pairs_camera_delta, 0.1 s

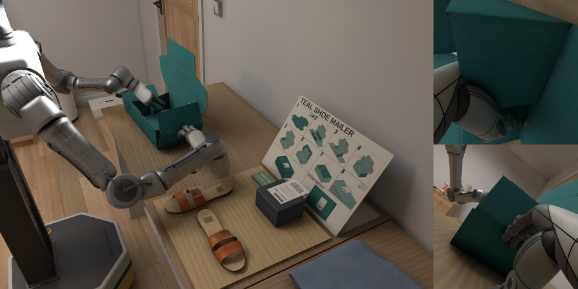R -124 3 1405, -38 19 90, -36 -93 4, 71, tips 11 7 134, 25 95 135, 6 94 135, -11 95 131. L -273 -177 1694, 62 36 70, -50 -50 71, 0, tips 17 -42 133, 25 -56 136, 8 -54 135, -12 -52 131. Base. Camera 857, 0 -82 -57

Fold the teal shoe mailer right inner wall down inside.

R: position x=-8 y=-14 z=+8 rotation rx=+0.5 ry=-0.3 rz=+0.4 grip=+1 thumb thumb_x=+0 thumb_y=+1 thumb_z=+0 index index_x=+0 index_y=+1 index_z=+0 middle middle_x=+0 middle_y=+1 middle_z=+0 ring ring_x=+0 ring_y=+0 ring_z=+0 | L: position x=+1 y=+7 z=+6 rotation rx=+1.3 ry=+1.5 rz=-2.4 thumb thumb_x=+4 thumb_y=-34 thumb_z=-17 index index_x=-5 index_y=+22 index_z=-11 middle middle_x=-2 middle_y=+9 middle_z=-5 ring ring_x=+0 ring_y=+5 ring_z=-2 | base forward=+0 left=+0 turn_left=+0.0
